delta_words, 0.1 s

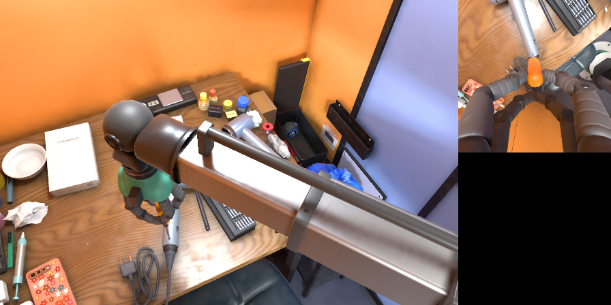R -131 676 366, 3 100 -1, 97 -3 -24, 15, tips 18 -15 145, 18 17 146, -18 5 145, -18 -5 145. Camera 1236, 1 80 60, 100 -1 0

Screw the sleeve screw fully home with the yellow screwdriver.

R left 2 down 1 away 1 cw 5 close 15t500524489i501463480m500467477r500533477
